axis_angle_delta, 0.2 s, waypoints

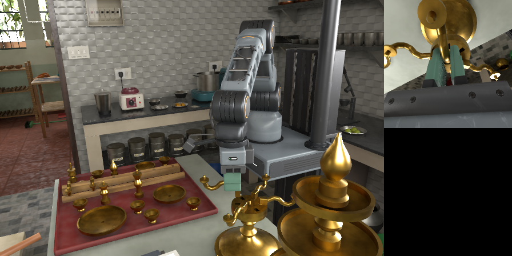R 416 390 184, -2 0 -100, -43 -90 1, 11. Base. Camera 727 946 528, -34 -89 -31, -93 37 -3

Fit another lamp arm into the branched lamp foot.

position: 0.0 0.1 -1.0; rotation: 0.61 0.06 -0.79 1.0; gripper: 0.0
base: 0.0 0.0 0.0
